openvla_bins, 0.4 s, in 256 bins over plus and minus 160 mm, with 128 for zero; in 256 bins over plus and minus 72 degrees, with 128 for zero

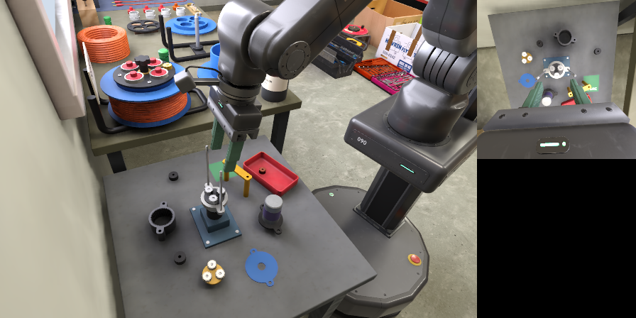R -29 -9 542, -21 76 62, -41 -64 65, 55. Base. Camera 1265, 4 -73 -69

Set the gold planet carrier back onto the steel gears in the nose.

126 143 91 130 126 118 127 128 128 128
